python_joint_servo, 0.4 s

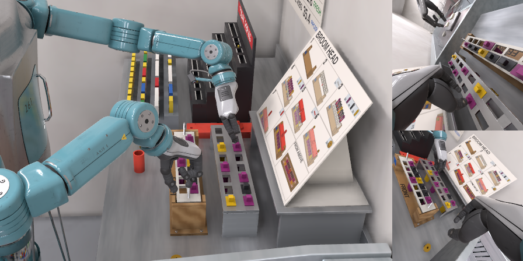R joints 71 66 -60 118 69 -66 24, 490 -263 203, 0 0 -100, 90 43 0, 9, tips 15 30 124, 16 64 125, 6 44 74. L joints 78 14 -67 52 91 -60 -68, 638 50 128, 29 -1 -96, 0 100 -1, 9, tips 15 -30 124, 15 -64 126, 6 -43 71. Torso joints 321. Base. Camera 461 -1185 899, 5 85 -52, 100 -5 2
right.servo_j([1.237, 1.160, -1.043, 2.056, 1.207, -1.152, 0.425])
right.gripper.move(0.009)
right.move_thumb(0.015, 0.030, 0.124)
right.move_index(0.016, 0.064, 0.125)
right.move_middle(0.006, 0.044, 0.074)
left.servo_j([1.366, 0.247, -1.169, 0.906, 1.581, -1.054, -1.192])
left.gripper.move(0.009)
left.move_thumb(0.015, -0.030, 0.124)
left.move_index(0.015, -0.064, 0.126)
left.move_middle(0.006, -0.043, 0.071)
torso.move(0.321)
base.move(0.000, 0.000, 0.000)

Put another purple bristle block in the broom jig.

right.servo_j([1.237, 1.160, -1.043, 2.056, 1.208, -1.152, 0.424])
right.move_thumb(0.015, 0.029, 0.124)
right.move_index(0.015, 0.064, 0.125)
right.move_middle(0.006, 0.043, 0.074)
left.servo_j([1.342, 0.197, -1.151, 0.771, 1.592, -1.035, -1.308])
left.gripper.move(0.003)
left.move_thumb(0.014, -0.035, 0.124)
left.move_index(0.015, -0.058, 0.126)
left.move_middle(0.006, -0.043, 0.074)
